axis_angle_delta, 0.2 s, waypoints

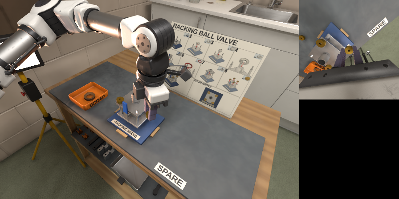R 548 -332 151, 0 -1 -100, -64 -77 0, 23. Camera 263 -472 504, 65 33 -69, 49 -87 5

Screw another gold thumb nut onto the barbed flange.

position: 0.3 3.6 1.0; rotation: 0.01 0.03 1.00 16.2; gripper: 1.9
